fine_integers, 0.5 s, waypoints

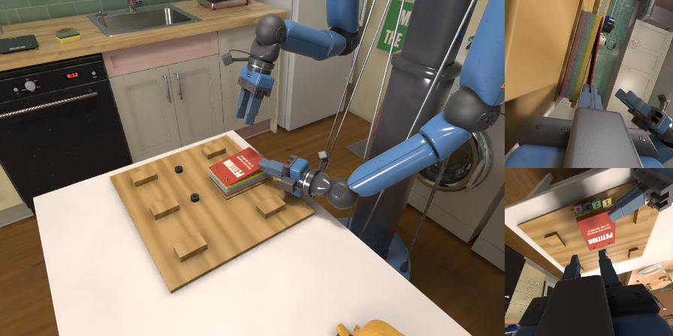R 366 -182 175, 39 4 -92, 11 99 9, 37. L 361 -97 63, 35 -93 -5, 12 0 99, 2. Base. Camera 789 473 612, -44 -65 -62, -82 57 -1
36605,-18173,17455,1763,27405,961,3659,36128,-9712,6339,15757,3796,1934,178,0,0,0

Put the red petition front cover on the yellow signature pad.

36601,-18174,17456,1762,27406,958,3659,36143,-9714,6313,15748,3793,1936,1678,9,-11,-3
